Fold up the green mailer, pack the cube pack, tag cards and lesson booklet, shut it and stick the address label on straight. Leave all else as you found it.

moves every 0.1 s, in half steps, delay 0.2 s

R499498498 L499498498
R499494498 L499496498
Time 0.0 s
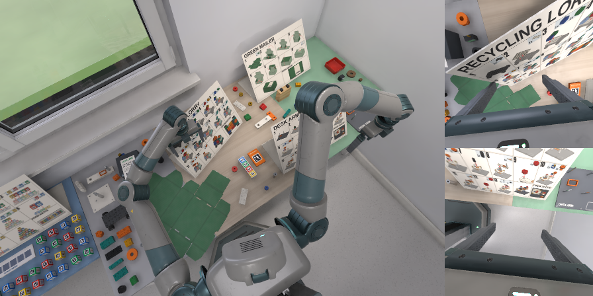C566 R636747365500600500586500551128e561644349 L446757371500600500586500551128e400724308

R499488498e497494503 L499488498e503492501
R499476496e499482503 L499478496e501480502
R499464496e499468503 L499464496e500466500
R501452496e499458503 L499452496e501456502
R501442497e497452503 L499440498e503446501
R499434498e494448502 L501434497e505440502
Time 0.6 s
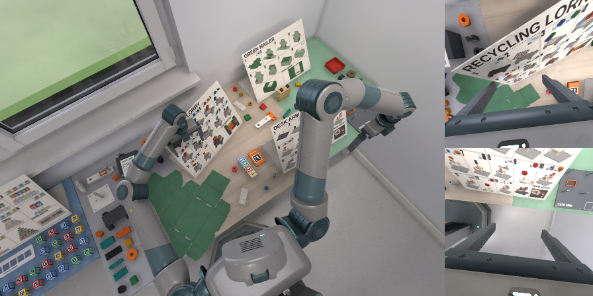C566 R636743365500600500586500551128e561640349 L445753371500600500586500551128e400720308

R499432498e494446502 L501432497e503440503
R499436496e494446502 L501436496e503442501
R499440496e497446503 L499440496e503444501
R499442496e497446503 L499442496e503444501
R499444498e499446504 L499444498e501446502
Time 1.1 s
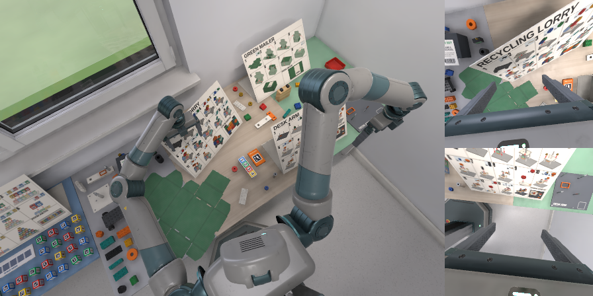C566 R636730365500600500586500551128e560629349 L446740371500600500586500551128e401708308

R499442498e499446504 L499442498e503444501
R499440498e497446503 L499440498e503444501
R499440496e497448503 L499442496e503444501
R499442496e497448503 L499444496e501446502
R499444496e499448504 L499446496e500448500
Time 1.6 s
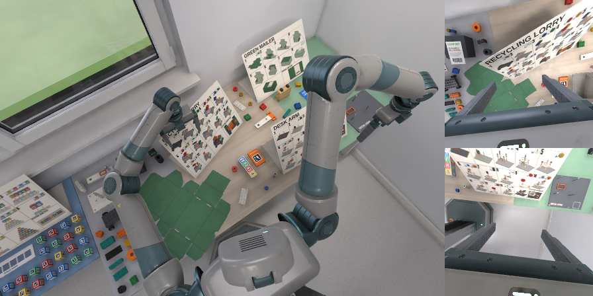C566 R636719365500600500586500551128e560618349 L446729371500600500586500551128e401697309

R499444498e499446504 L499444498e503446501
R499442498e499446504 L499442498e503444501
R501440497e497446503 L499440498e503442501
R501442496e498448505 L501442496e503444501
R499440496e497448503 L501440496e503444501
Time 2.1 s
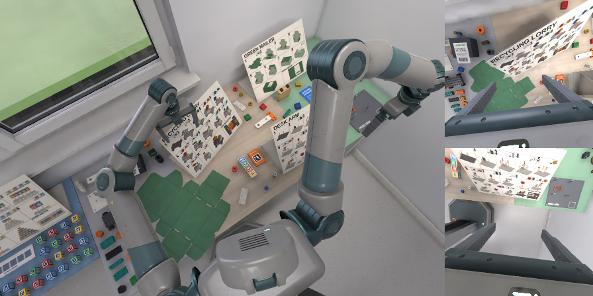C566 R636708365500600500586500551128e560607349 L445718371500600500586500551128e401686308

R499442496e497448503 L499442496e503446501
R499444496e497448503 L499444496e503448501
R499442496e498448505 L499444496e503446501
R499442496e498446505 L499444496e503446501
R499442498e498446505 L499442498e503444501
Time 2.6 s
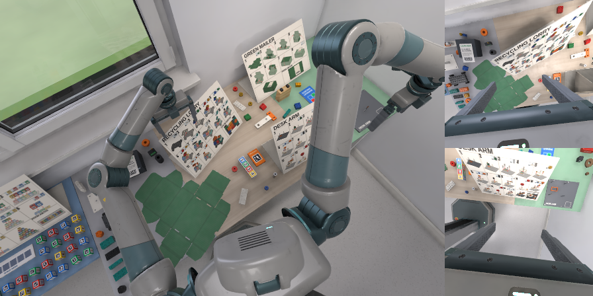C566 R636697365500600500586500551128e560596349 L446707371500600500586500551128e400675308

R499446498e499446504 L499446498e501446502
R499452498e502448506 L499452496e500450500
R499464496e502460506 L501464496e500462500
R501476496e500476506 L499476496
hold
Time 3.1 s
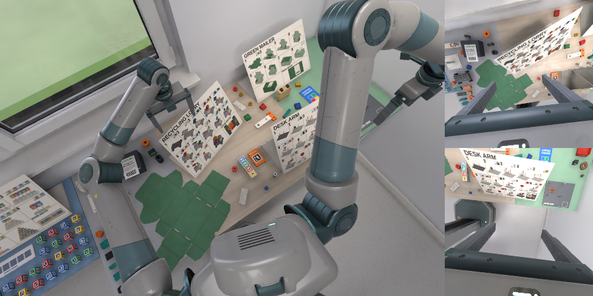C566 R636687365500600500586500551128e561585349 L445697371500600500586500551128e400665308

L499494498
hold
hold
hold
B499500501
B496500509
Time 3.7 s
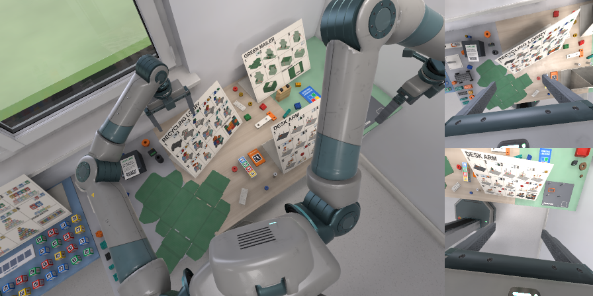C566 R636686365500600500586500551128e561583349 L446696371500600500586500551128e400663308

B489499524
B482497540
B475496554
B470495565
B466494572
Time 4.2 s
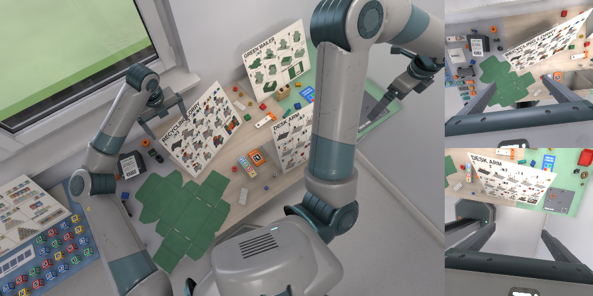C566 R627686371500600500580500559128e553583348 L436696358500600499580500559128e397663291

B465494575
B466494574
B469495569
B473495560
B479497548
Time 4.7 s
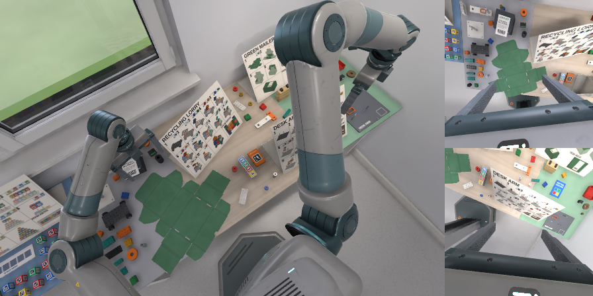C566 R601686381500600500563500578128e535583340 L420696320500600500563500578128e399663245

B485498533
B493499517
hold
hold
hold
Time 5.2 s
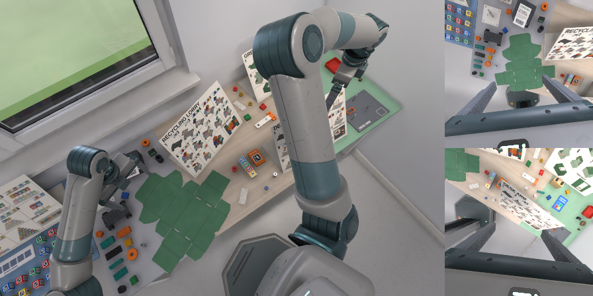C566 R589686384500600500554500584128e528583336 L415696304500600500554500584128e403663228

hold
hold
R573490490500512477500 L523526480503500503493e486500477
R641478485502524451500e462552543 L541558467505500509485e475492453
R697454476502532427500e446576557 L558586454508500510500e467482435
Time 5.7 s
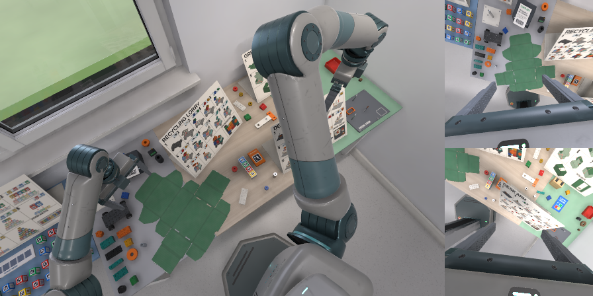C566 R591686384502600500555499584128e528583337 L416696304500600500554500584121e402663227

R709424468504534418500e437592558 L562598447508500512493e470474436
R698384461504532412500e432598555 L563598444508500512500e475492447
R680352457504528408500e428604555 L561602445508500512492e483520462
R650324457503524406500e421612548 L560604448508500510500
R619300459503520404500 L557604451508500510492
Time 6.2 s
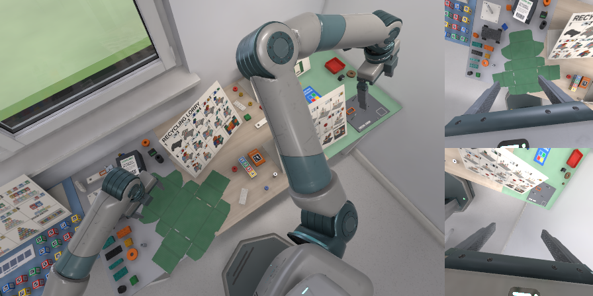C566 R629671378551586496563466570128e518598347 L427715295490599506554501584098e397661216

R581282464503516404500 L557604451508500510500
R548270467502512406500 L560604452508500512494
R509266476502510406500e433640534 L560604452508500512500
R476266481500506409500e443642530 L561602451508500512493
R440274491499504411500e448650526 L564600453508500512500
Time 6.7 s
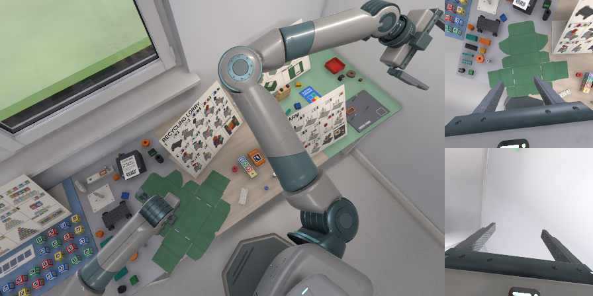C566 R645630372591540490537431563128e505620355 L438736286482598511554501584084e396673214

R410284497498502414500e458656525 L564600453508500510494
R381300505497500417500e465660521 L568598453508500510500
R360316510497498417500e476656517 L570598452508500510495
R340334515495498419500e483658512 L572594452508502510500
R325354520496496421500 L574594451507502508495
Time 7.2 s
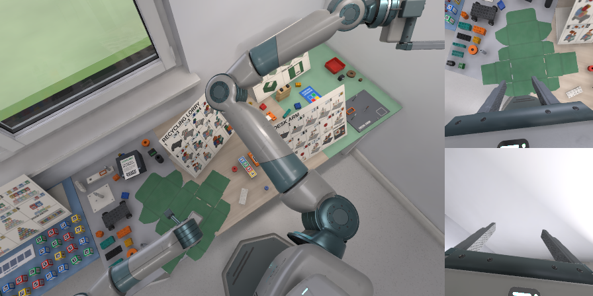C566 R628589372598484489494422563128e497647359 L451756277474595516554500584066e400689217

R309376523495494425500 L576590451505500509500
R297394525496494427500 L578590450505500509495e550580534
R288418529495492430500 L582588450505500509500e558578539
R283438528493492430500 L582586450505500509496e560580534
R280460529494492432500 L584584450504500507500e569590527
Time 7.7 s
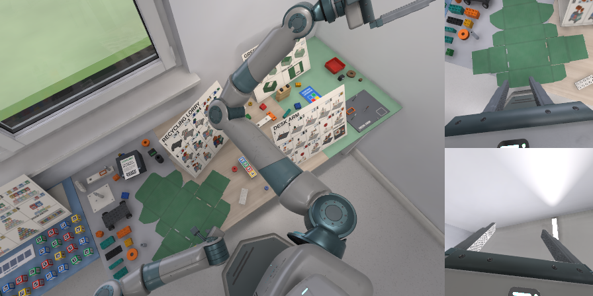C566 R587563377576435494453439564128e496675359 L468777267468592521554500584052e409706223

R276478526494490434500 L580578451504500507500e570590518
R274498527493490437500 L559556463e552566510
R274516527491490437500 L535530478e529534505
R278536524492490439500 L514510491
R281552521492488439500
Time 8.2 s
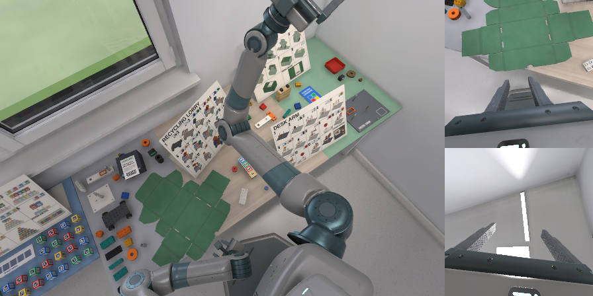C566 R548560383545411502430465562128e502699357 L480789260464590523554500584052e422722227

R288570518492488441500 L501500497
R293584514491486442500
R300598510491486444500
R307610505491486444500
R314624501492486446500
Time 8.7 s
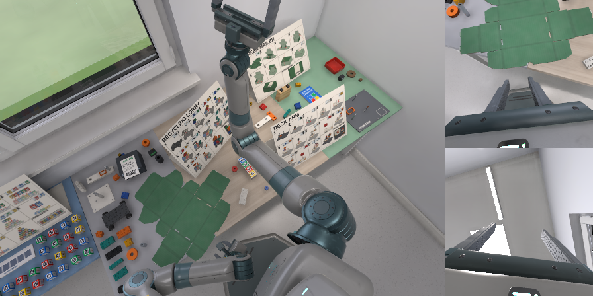C566 R502576387504401511417503556128e514720354 L480789260464591523554500584052e422722227

R330628497491486450500
R380598497493490462500
R433556496
hold
hold
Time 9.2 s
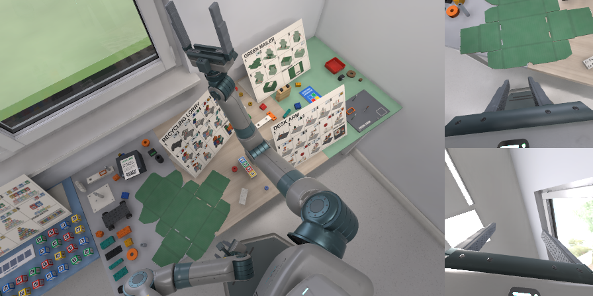C566 R476595388477404515417527549128e527732351 L480789260464591523554500584052e422722227

hold
hold
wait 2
R502494493 L501498496
R501494491
hold
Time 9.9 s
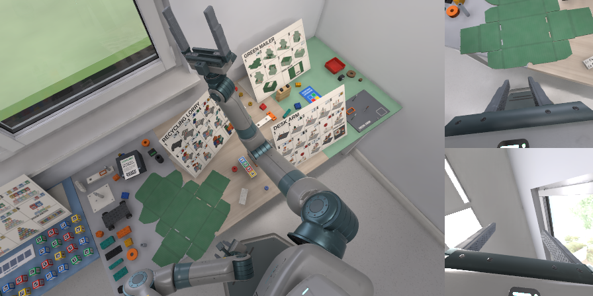C566 R475596388476404515418528549128e528732351 L480789260464591523554500584052e422722227

hold
R501496496
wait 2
R443526530485502474497
R386558561469502447494
R338594571459498425500e515496512
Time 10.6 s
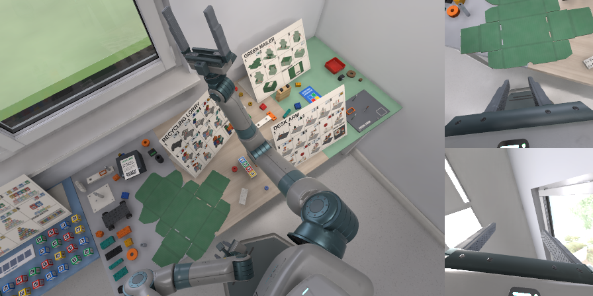C566 R475596387475404515418529549128e527732351 L480789260464591523554500584052e422722227

R322614555459490419500e522486522
R317626521467482423500
R318628489473476429497
R320628456480472435500
R325626433484468440500
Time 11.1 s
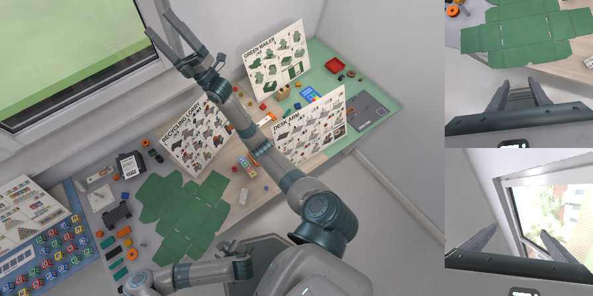C566 R444614398435431532440573533119e530730354 L480789260464591523554500584052e422722227

R331628414489466443500
R341630400491466444500e497450535
R352634390494464445500
R363636380496464446497
R376640374499464448500
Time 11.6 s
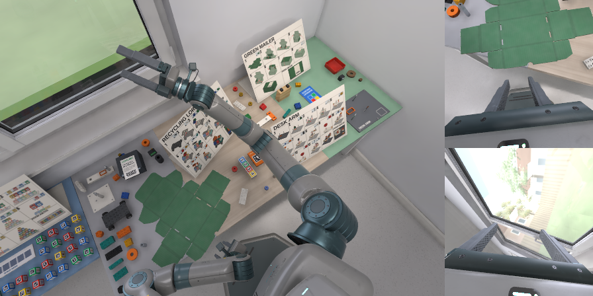C566 R410640384408465521468594516119e529723359 L480789260464591523554500584052e422722227

R386644366501462447500
R399648361503462446500
R411652357503462446500
R426658354504462446500
R440662351506460445497
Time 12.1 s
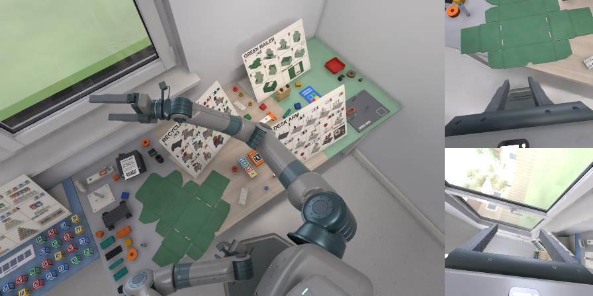C566 R384671358400504495503599511116e523715361 L480789260464591523554500584052e422722227

R457666352508460444500
R473668355510460444500e438476479
R490674360511460441500e438480475
R506676365513460440497e436484469
R526682373515460438500e434490463
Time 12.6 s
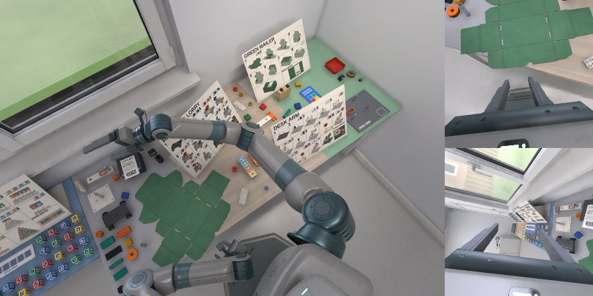C566 R375701332411537473532593519113e511711358 L480789260464591523554500584052e422722227

R544684381516460437500e437494458
R565686395518458435500e439494458
R585684409519458432497
R607682431522458429500
R628678454525456426500
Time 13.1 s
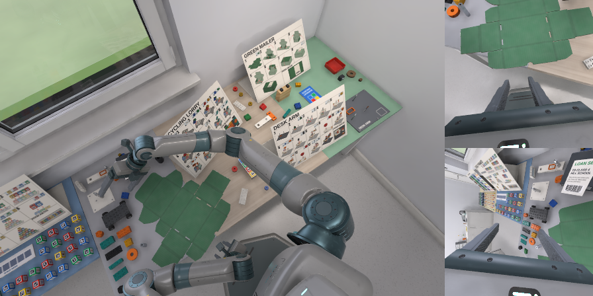C566 R384742307449575458561566543107e500710350 L480789260464591523554500584052e422722227

R648664483526456423500
R666646510529454418493
R682616543529448418500
R682582562526446421500
R638546556518458443500
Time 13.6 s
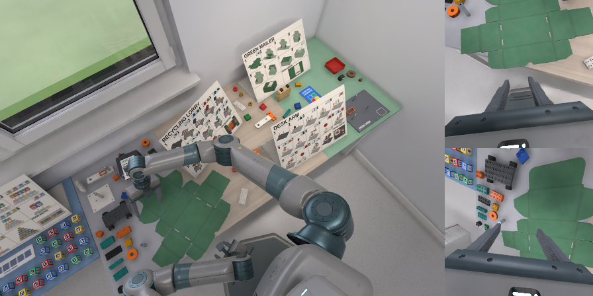C566 R409772302500593464568527569100e491710343 L480789260464591523554500584052e422722227

R579518534
hold
R510498503502496495500
Re492492496
hold
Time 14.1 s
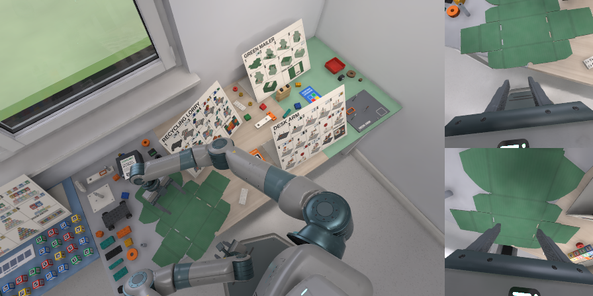C566 R429780311535591477555500584100e489710341 L480789260464591523554500584052e422722227

hold
hold
R502498499
R502518499 L501502497
R501550502 L502508499
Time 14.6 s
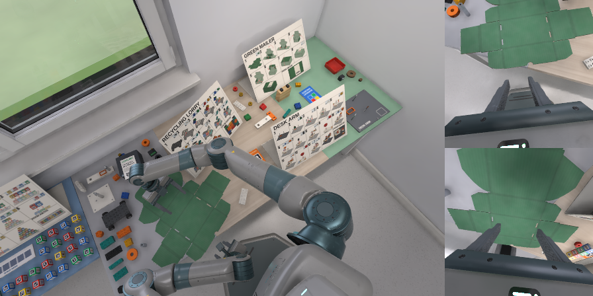C566 R430780311536591477554500584100e489709341 L480789260464591523554500584052e422722227

R503582503 L504514499
R502600506 L504516499
R501598504 L506518498
R501580502 L506518498
R511554494501500502500 L504518499
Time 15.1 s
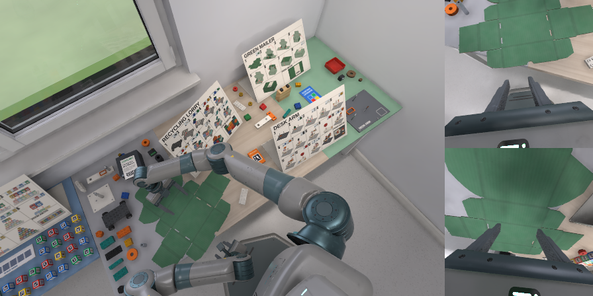C566 R430795312536590477554500584100e488714336 L480792260464591523554500584052e423724226

R526528485 L504518499
R540512476 L504518499502500499500
R554510467e542520530 L506518498
R550510468 L504514499
R537510479
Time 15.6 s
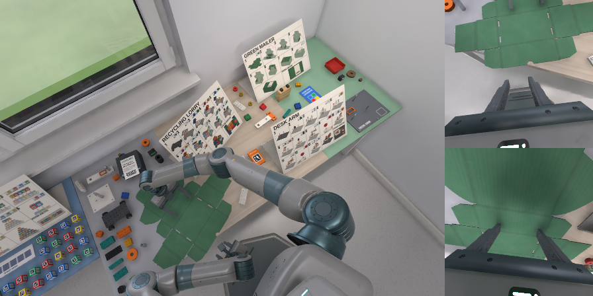C566 R434801309535591478554500584100e491719336 L481796259464591523554500584052e424726225

R525508485
hold
hold
hold
hold
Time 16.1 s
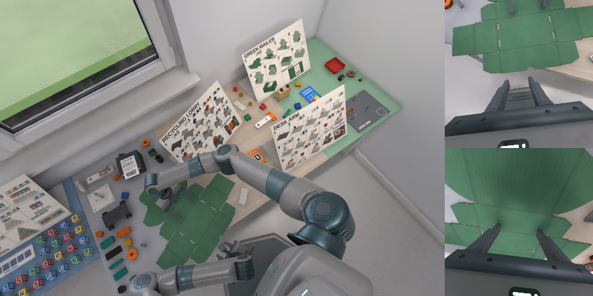C566 R437801307535591478554500584100e495719339 L481797259465591523554500584052e424726225

hold
hold
L502498499
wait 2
L489528506e492494496
L477556512498502501500e487496487
L464570519e483494482
L461558522e481492481
L468522517
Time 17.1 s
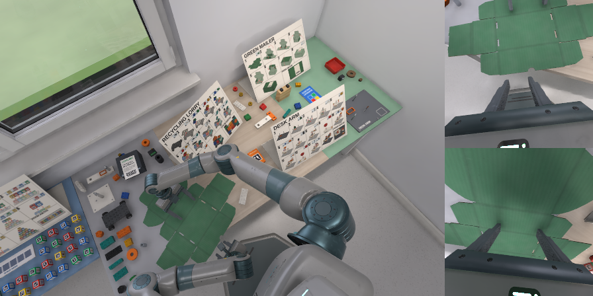C566 R437801307535591478554500584100e494719339 L478805262464591523555500584052e423726224

L475486513
L481442511e472462505
L477410514e467446514
L473400520e465440514
L471408521e466440512
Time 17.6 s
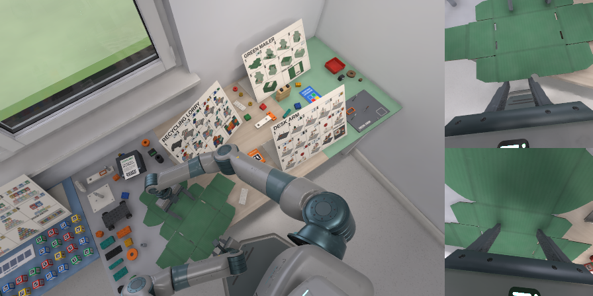C566 R437801307535591478554500584100e495719339 L474800264465591523555500583052e419721223

L467418522e469442509
L465420522e468440507
L454412531e461428503
L440402540e455412499
L424396549e447400489
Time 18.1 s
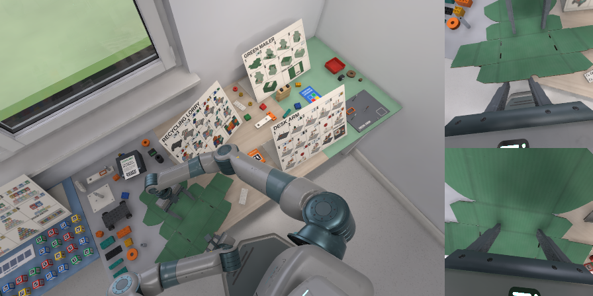C566 R437801307535591478554500584100e495719339 L468783268465591523555500583052e413710225

L413398555e446396478
L408412559e450402473
L415430555
L470474519
L531518479
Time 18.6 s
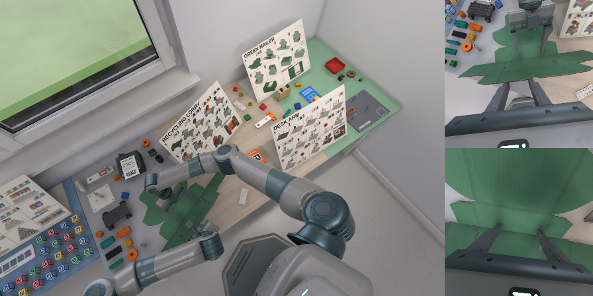C566 R437801307535591478554500584100e495719339 L452765278465591523555500584052e403691222

L571552454e530564519
L576566451e537574521
L569568455e537572517
R508504493 L565568456e538574512
R514474491 L577564448e548580515
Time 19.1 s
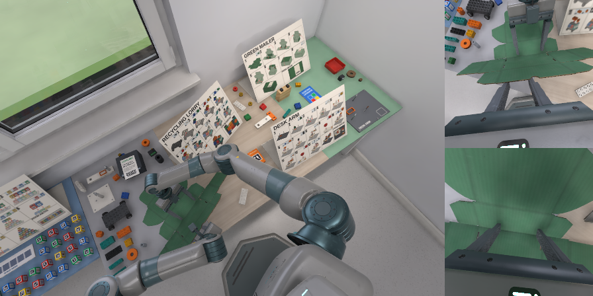C566 R437801307535591478554500584100e495719339 L461773273464591523555500584052e408700225

R522442484 L591564439e557588518
R546430469 L591576439e561592513
R567442456500502500500 L578596450e557590499
R578490450 L545618470e540576482
R568532453 L519626487e526560472
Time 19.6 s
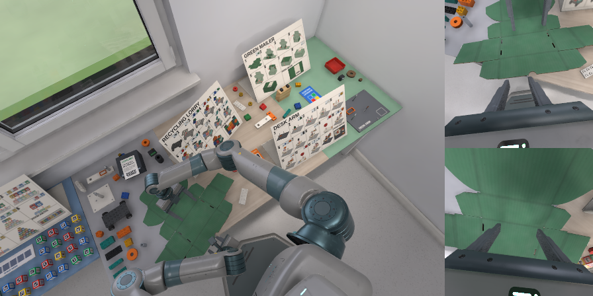C566 R443792303535591478554500584100e499718344 L476788262464591523555500584052e419717228

R550560466 L499598496e510536475
R528566478
R515548488 L497520499
hold
R501500497 L501498497500500500500
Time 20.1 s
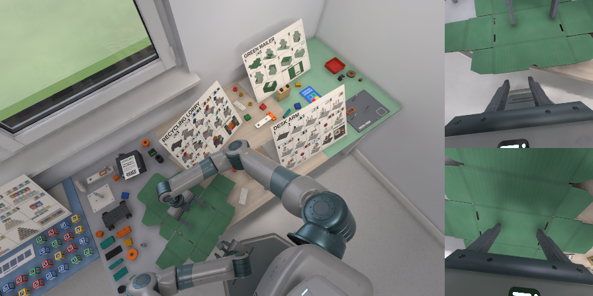C566 R452800297535591477555500584100e505724345 L478805261464591523555501584052e423726225

hold
hold
hold
hold
R501500497 L491512503500502500500
R503504497500502500500 L481522507502504499500
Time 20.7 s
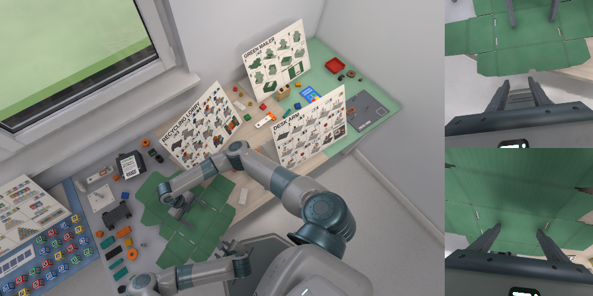C566 R452801297535591477555500584100e506724345 L478805261464591523555501584052e423726224

R503506497 L476522510
R505508496 L480510509
R505508496500502500500 L486492507
L489474506e485476505
L487454506
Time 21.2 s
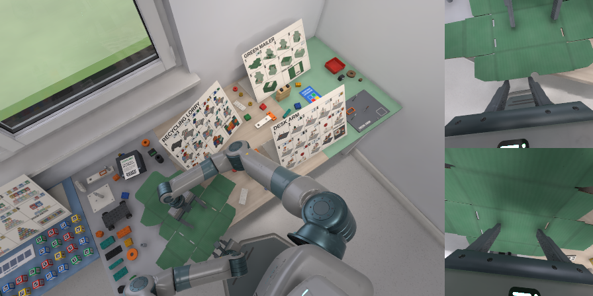C566 R452801297535591477555500583100e506724345 L475807263465591524556500583052e421724222

L482440510
L474432517
L464432525e467446507
L454436533e464438506
L446444540e463436502
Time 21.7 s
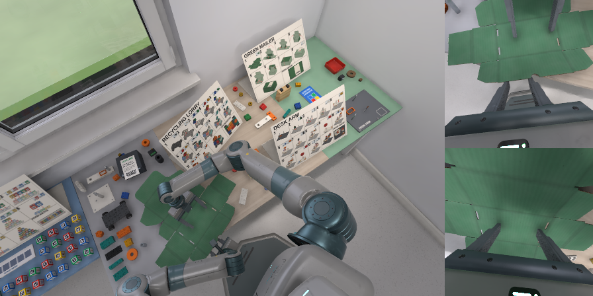C566 R452801297534591477556500583100e506724345 L472797264466591524556500583052e417718224

L440456542e462440494
L438468542e464446489
L437484543e469456485
L435498544e473464482
L438514540e479476482
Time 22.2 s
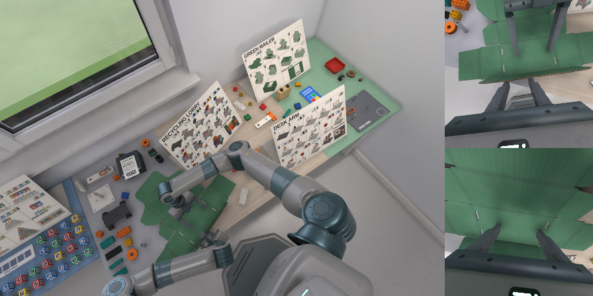C566 R452801297535591477556500583100e506725345 L461789272465591524557500582052e410707223

L444524534
L462522524
L481510511
L506492494
L527476480
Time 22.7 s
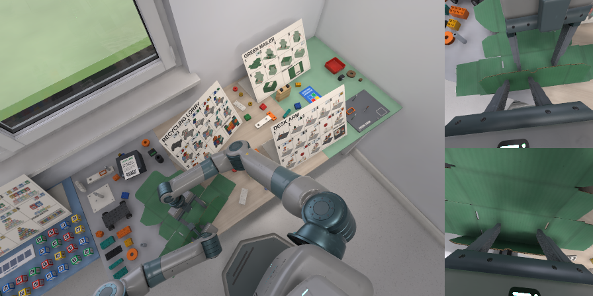C566 R452801297535591477556500583100e506724345 L452793278465591524556500583052e407704221

L544466468e509502514
L555462462e513504519
L565454456e517506526
L565448448498502501504e516508522
L522450440495512498500e480476484
